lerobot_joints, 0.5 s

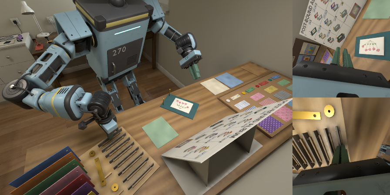R joints 70 65 -59 114 70 -92 -48, 422 -360 38, 0 -5 -100, -100 -4 0, 3. L joints 62 40 -44 128 -151 72 -29, 531 126 183, 76 -36 -54, -62 -13 -78, 10. Torso joints 455. Base. Camera 803 -449 600, -55 47 -69, 67 74 -3
{"right_j1.pos": 69.8, "right_j2.pos": 65.0, "right_j3.pos": -59.3, "right_j4.pos": 113.6, "right_j5.pos": 70.3, "right_j6.pos": -91.6, "right_j7.pos": -48.2, "right_grip.pos": 3, "left_j1.pos": 62.0, "left_j2.pos": 39.7, "left_j3.pos": -44.4, "left_j4.pos": 128.1, "left_j5.pos": -150.6, "left_j6.pos": 72.2, "left_j7.pos": -29.0, "left_grip.pos": 10, "t1.pos": 454.8, "forward.pos": 0.0, "left.pos": 0.0, "turn_left.pos": 0.0}

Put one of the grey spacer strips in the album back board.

{"right_j1.pos": 66.5, "right_j2.pos": 63.1, "right_j3.pos": -57.8, "right_j4.pos": 129.3, "right_j5.pos": 50.7, "right_j6.pos": -78.4, "right_j7.pos": -40.2, "right_grip.pos": 0, "left_j1.pos": 62.1, "left_j2.pos": 39.7, "left_j3.pos": -44.4, "left_j4.pos": 128.1, "left_j5.pos": -150.6, "left_j6.pos": 72.3, "left_j7.pos": -28.9, "left_grip.pos": 10, "t1.pos": 454.8, "forward.pos": 0.1, "left.pos": 0.0, "turn_left.pos": 0.0}
